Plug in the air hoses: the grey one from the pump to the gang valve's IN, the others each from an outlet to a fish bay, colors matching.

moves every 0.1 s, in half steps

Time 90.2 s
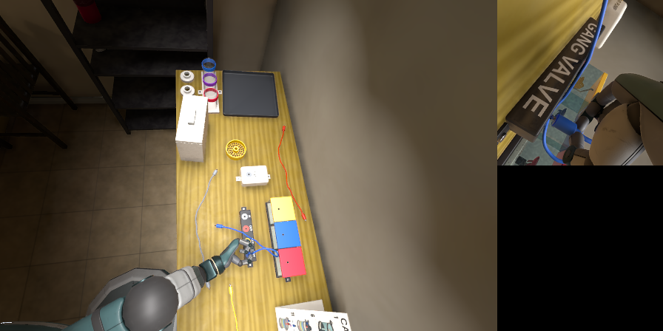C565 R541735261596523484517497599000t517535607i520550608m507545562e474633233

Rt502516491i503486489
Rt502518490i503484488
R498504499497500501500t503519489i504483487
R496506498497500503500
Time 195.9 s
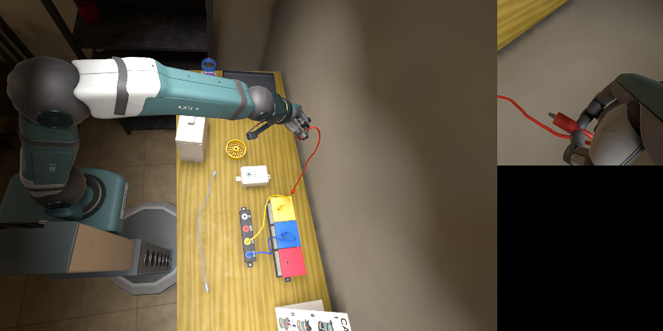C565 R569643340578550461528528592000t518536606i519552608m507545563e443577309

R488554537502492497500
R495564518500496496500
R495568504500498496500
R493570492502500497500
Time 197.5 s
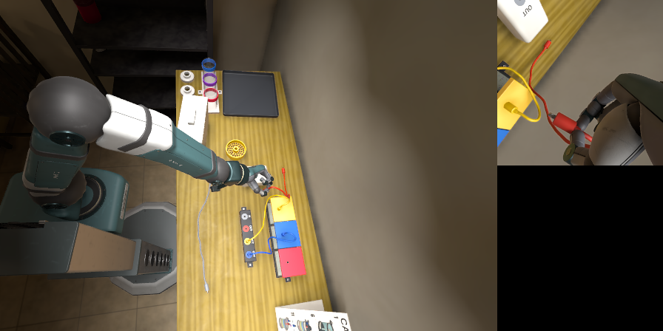C565 R548688306568552448547524585000t518536606i519552608m507545563e449579303

R471572433511522509500
R472574436511522509500
R471576438511522509500
R471576438511524509500
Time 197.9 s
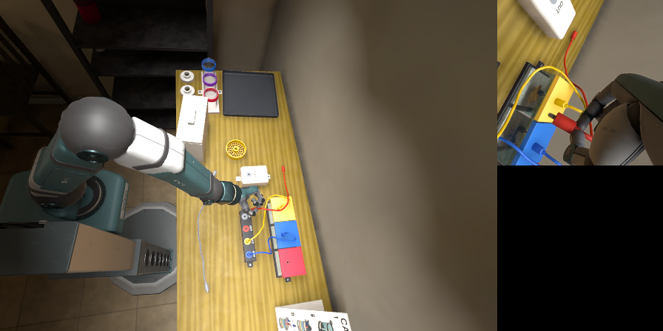C565 R541705292555560443559520578000t518536606i519552608m507545563e458585298

R474566444512522507500
R478556453510518506500
R485540466507514504500
R491524479503508502500
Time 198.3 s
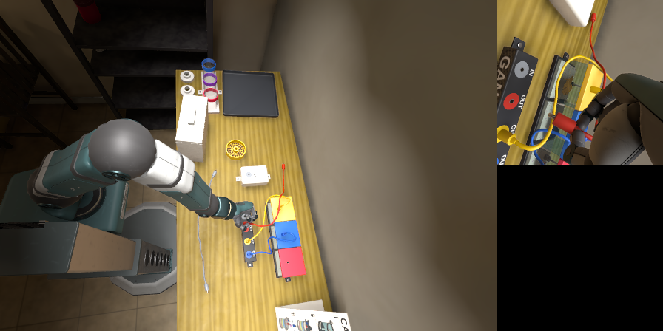C565 R536717283545567440569517571000t518536606i519552608m507545563e465591294

R495512488
hold
hold
hold
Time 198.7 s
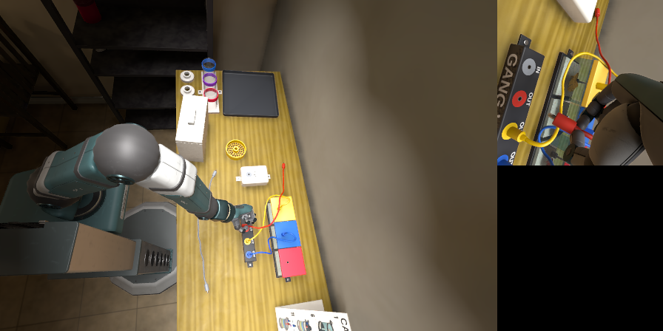C565 R535719281544567440570517570000t518536606i519552608m507545563e466592293

R502500501499500497500
R502502501498498495500
R503506504495496488500
R504510505492494482500
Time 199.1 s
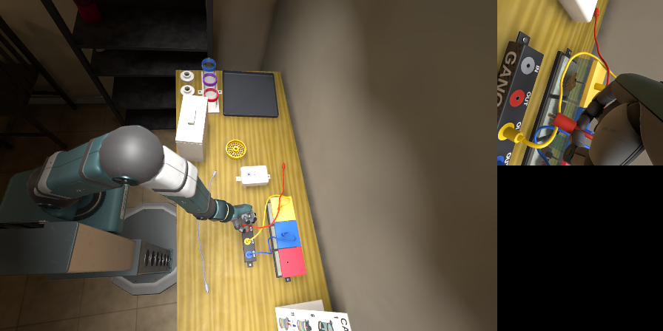C565 R536719282549563439569514571000t518536606i519552608m507545563e467594293

R507516504489492475500
R509518505488492473500
R507520504487492470500t501509496i502491495
R506520506489494471500t501508496i502492495
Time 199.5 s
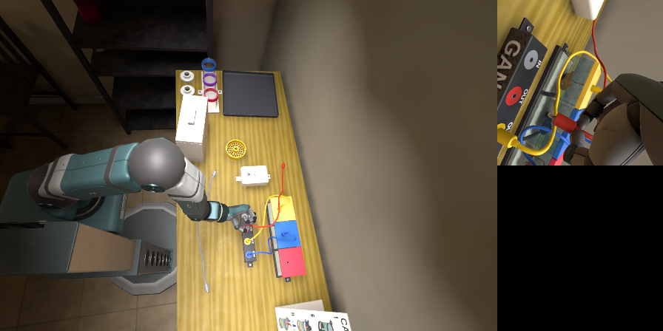C565 R538723282563546438567507574000t518536606i519552608m507545563e475604293

R503528504490496476500t501510495i502490494
R501534503494498483500t501508496i502492495
R499532502495498488500
R499524502
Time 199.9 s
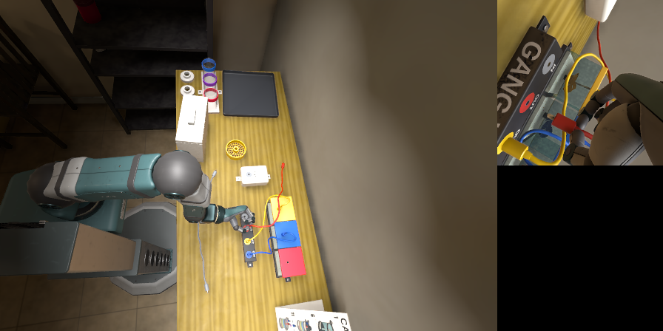C565 R538729283569535437566503575000t518536606i520552608m507545563e483616293

R497514501499500497500
hold
hold
hold
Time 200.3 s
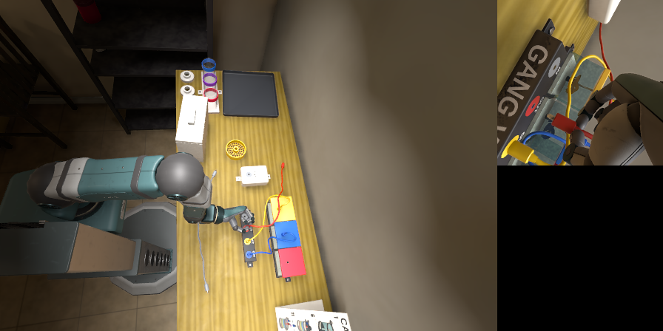C565 R538730283570535437566502575000t518536606i520552608m507545563e484619293

hold
R500504500501500498500
R500508500501500494500
R498514499503502490500
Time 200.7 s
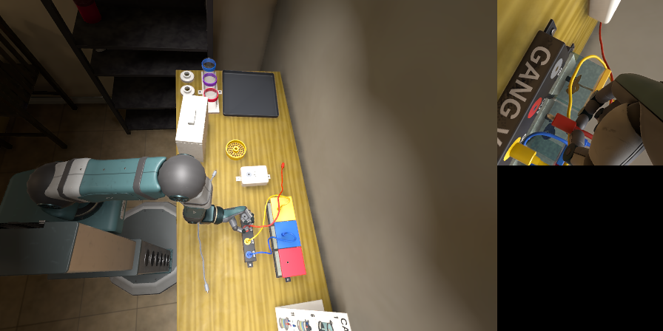C565 R538731283570533437567500575000t518536606i520552608m507545563e485621293

R498518499504502489500
R497516501501500489500
R497512501500500491500
R498512499
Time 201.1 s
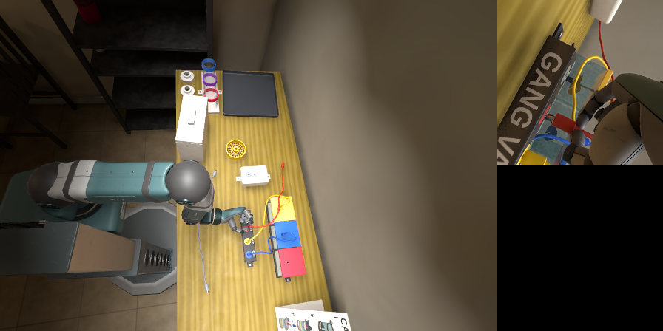C565 R538734283572529437567494574000t518536606i520552608m507545563e487628293

R500510500
R500510500
R500510500
R500510500t501510495i501490494
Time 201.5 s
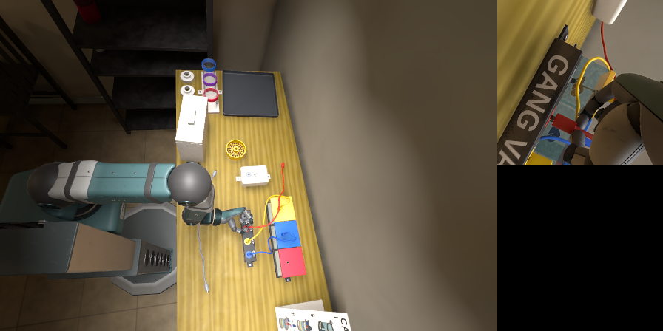C565 R538736283572529437567493574000t518536606i520552608m507545563e488630293

Rt501512494i501489493
R498506499t502513493i502487492
Rt502515492i503486491
Rt503516491i503484489
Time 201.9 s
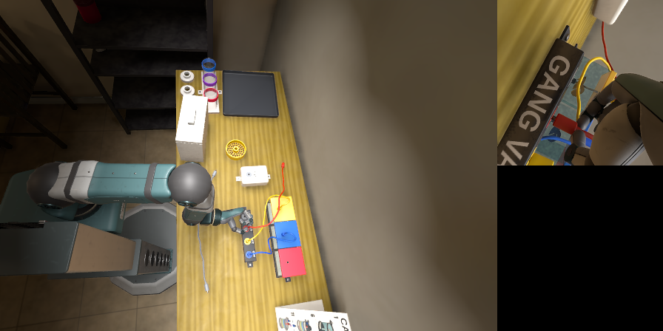C565 R538736283572529437567493574000t517537606i519552608m507545563e488630293

Rt503517490i504484488
R499506502
R497510501
R497514501
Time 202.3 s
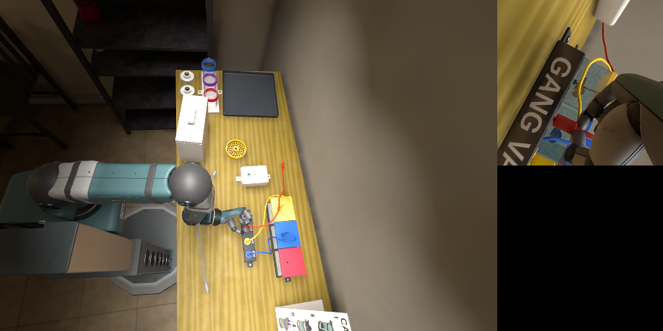C565 R538737283572529437567493574000t517537606i519552608m507545563e488631293

R498516499
R498514499
R498516499
hold
